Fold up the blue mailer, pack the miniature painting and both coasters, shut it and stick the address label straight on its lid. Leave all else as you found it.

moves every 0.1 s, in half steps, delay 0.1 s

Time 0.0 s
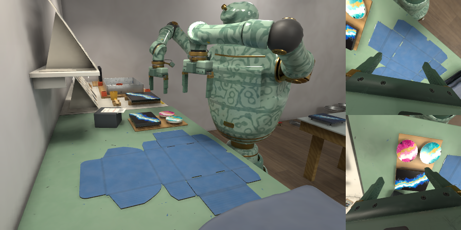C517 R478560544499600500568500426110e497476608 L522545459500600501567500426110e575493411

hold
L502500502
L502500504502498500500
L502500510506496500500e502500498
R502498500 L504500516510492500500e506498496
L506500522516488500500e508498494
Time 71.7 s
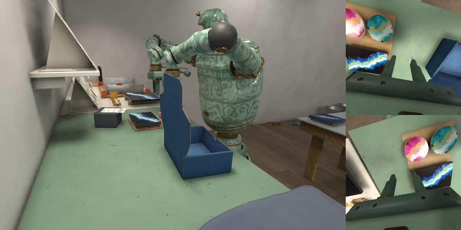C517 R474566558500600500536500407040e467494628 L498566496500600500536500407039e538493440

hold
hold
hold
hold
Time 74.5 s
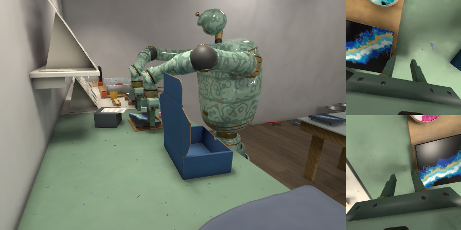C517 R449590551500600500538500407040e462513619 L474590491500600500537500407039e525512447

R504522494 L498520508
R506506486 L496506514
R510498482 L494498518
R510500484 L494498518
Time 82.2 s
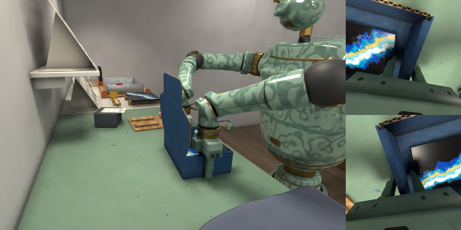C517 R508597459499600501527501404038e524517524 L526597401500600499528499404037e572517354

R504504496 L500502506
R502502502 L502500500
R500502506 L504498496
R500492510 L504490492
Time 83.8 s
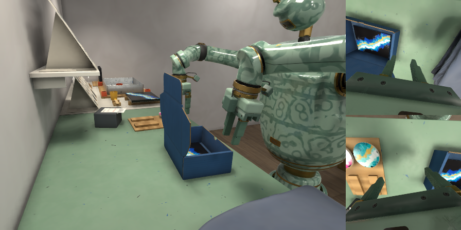C517 R504571495499600500564500424110e537509560 L542561389483598514526518405039e602501332

R487516602500458500500 L518488488504500504500
R485518602502456500500 L510494492502500502500
R485522602502454500500
R487520592500456500500
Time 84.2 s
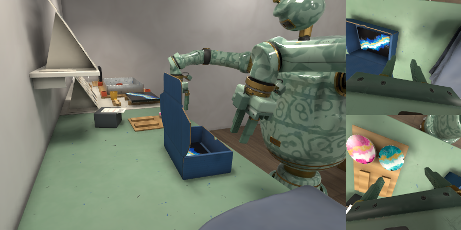C517 R501575517500600500586500448110e547515573 L544559388481597516525521405039e607502330

R493514558500472500500
R496504522
R500500500
hold
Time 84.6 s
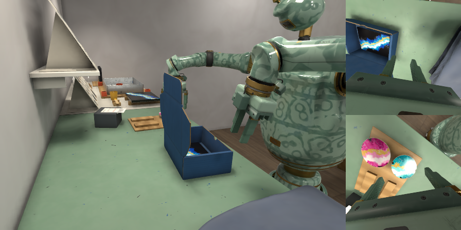C517 R500577525500600500591500459110e551517576 L544559387481597516525520405039e607502330

hold
hold
L502498502
L504498502
hold
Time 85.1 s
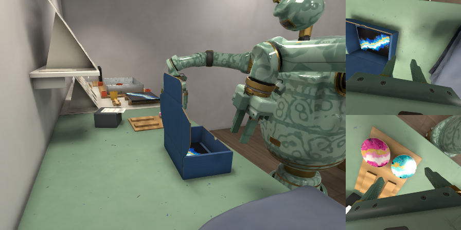C517 R500577524500600500591500459110e551517576 L544559388481597516525520405039e607502330

hold
hold
R502542500500498502494
R502582498
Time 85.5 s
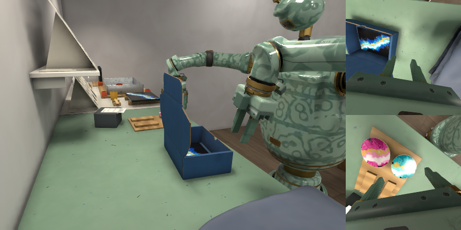C517 R500580524500600500591500460103e551518576 L545559388481597516525520405039e607502330

R502584500 L500500500
R500562500500500500500e492512492
R500532500
hold
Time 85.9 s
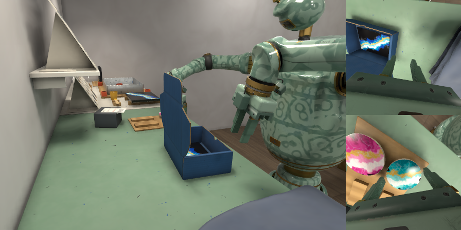C517 R500594524500600500592500460104e549521575 L545559388481597516525520405039e607502330

hold
R502500500500500500480
hold
hold
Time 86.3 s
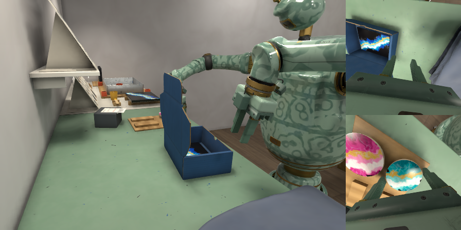C517 R500594524500600500592500460088e549521575 L544559388481597516525520405039e607502330

hold
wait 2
R500464500
R500432498
R504420484500494500500
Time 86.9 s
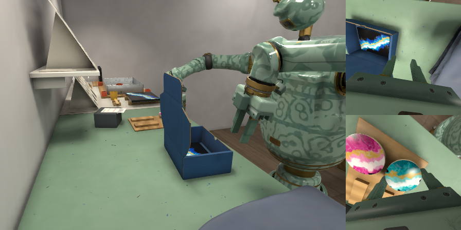C517 R500587524500600500592500460088e550519576 L544559388481597516525520405039e607502330

R508426464500486500500
R511442434502474500500
R515458412502466500500
R519470400500466500500
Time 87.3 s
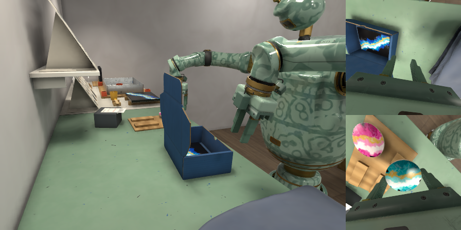C517 R503574508500600501598501479088e544515570 L544559388481597516525520405039e607502330

R521476398498468500500
R523482398498472500500e453482434
R523488398500478500500e455480428
R525496396500482500500
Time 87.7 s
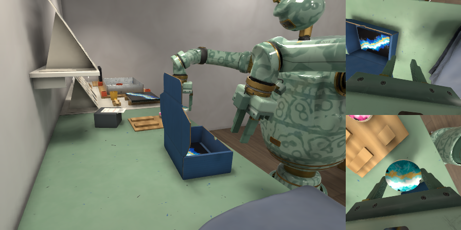C517 R507571489500600501600500497088e534511556 L544559388481597516525520405039e607502330

R527500398498486500500
R527504400498486500500
R527504398498486500500
R527504398498488500500
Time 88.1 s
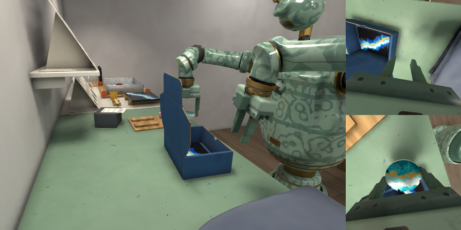C517 R513572464500600501600500509088e527510537 L544559388481597516525520405039e607502330

R527504396500488500500
R527504398500486500500
R527504398498486500500
R525504398498488500500
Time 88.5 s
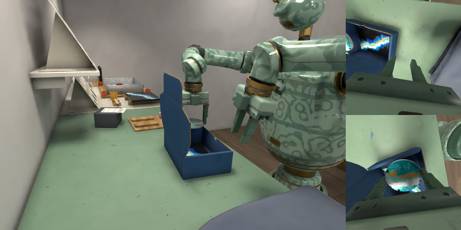C517 R518573445500600501598500518088e524510516 L544559388481597516525520405039e607502330

R525504398498488500500
R525504398498486500500
R523504404498488502500
R513502440498492502500
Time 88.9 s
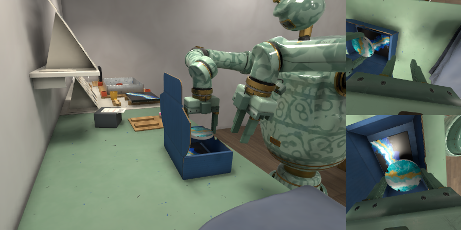C517 R524574423500600501596500527088e527512495 L544559388481597516525520405039e607502330

R504500480
hold
hold
hold
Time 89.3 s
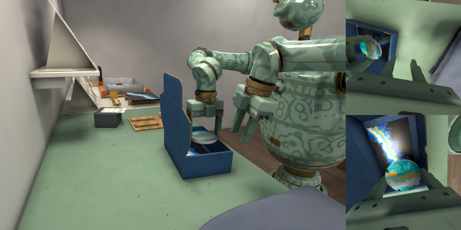C517 R524574420500600500596500528088e528513492 L544559388481597516525520405039e607502330

R502498500
hold
hold
hold
R492534500
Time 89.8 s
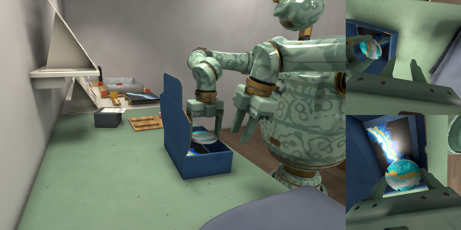C517 R524574420500600500596500528088e528513492 L544559388481597516525520405039e607502330

R482572500500502500500
R486586500
R494576500
R500554502
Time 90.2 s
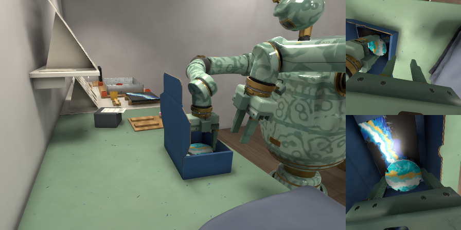C517 R522590420500600501596500528088e528524491 L544559388481597516525520405039e607502330

R502532502500500500512
hold
R502506500500500500500
hold
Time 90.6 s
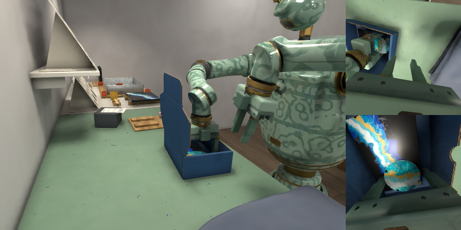C517 R522594420499600500596501528100e528526491 L545559388481597516525520405039e607502330

hold
hold
R504460502
R504418504500500496510
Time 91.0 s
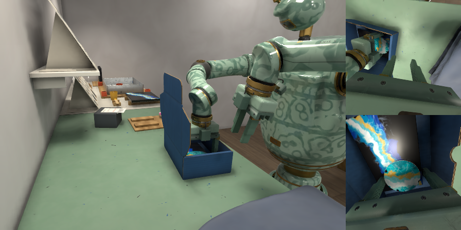C517 R522589420499600500596501528101e528524492 L544559388481597516525520405039e607502330

R502400518500502498500
R498412538500504500500
R491444568500508500500
R483476594502512498500
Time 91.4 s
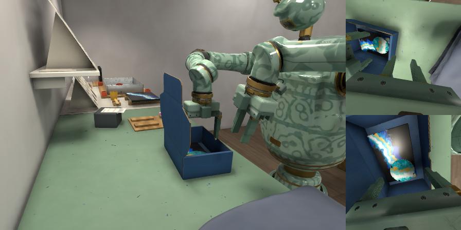C517 R521574428499600500597501524110e526513501 L545559388481597516525521405039e607502330

R479492606502514498500
R479494608502514498500
R479494606500514500500
R479494608500514500500
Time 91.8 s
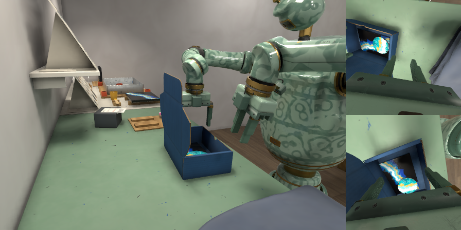C517 R516573450499600500599501514110e524511522 L544559388481597516525521405039e607502330

R479494608502514500500
R477494608502514500500 L500498502
R479494606502514500500
R479496608502514498500
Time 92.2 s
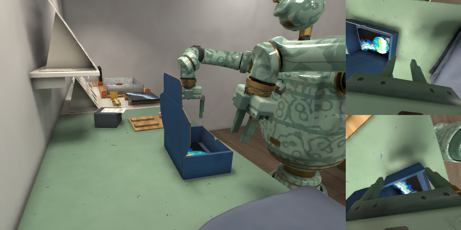C517 R512571473499600500600501504110e529511544 L544559388481597516525520405039e607502330

R479496606502514498500
R477498606502514500500
R475500604500514500500
R473502604500516500500
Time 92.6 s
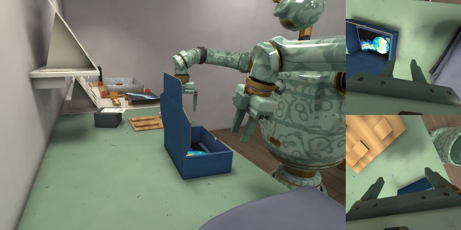C517 R506571496500600500600500494110e538512561 L544559388481597516525520405039e607502330

R471506604502520500500
R471508602502520500500
R469510602502520500500
R467510600502520500500
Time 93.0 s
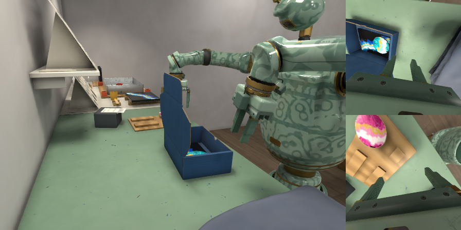C517 R500573518500600500598500479110e547515573 L544559388481597516525520405039e607502330

R467512600500520502500
R467512600500520502500
R467512600502522500500e524502520
R469510594502520500500e518500514
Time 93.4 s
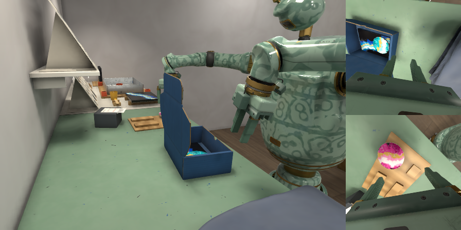C517 R492576542500600500593500463110e554517579 L544559388481597516525520405039e607502330

R481506558500512502500
R494500520
hold
R502498498502500500500
